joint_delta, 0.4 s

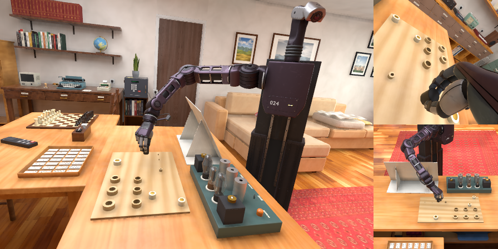R joints 63 89 -96 83 125 -23 -46, 417 -501 890, 1 0 -100, 97 24 1, 17, tips 12 24 104, 19 55 105, 5 53 105, -8 36 47, -18 35 43. Torso joints 723. Base. Camera 1074 27 1259, -85 -44 -28, -48 88 8

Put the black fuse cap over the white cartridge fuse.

R489521530563550419330485t501513496i499493498m500492497r500499501l500500500 B500500500
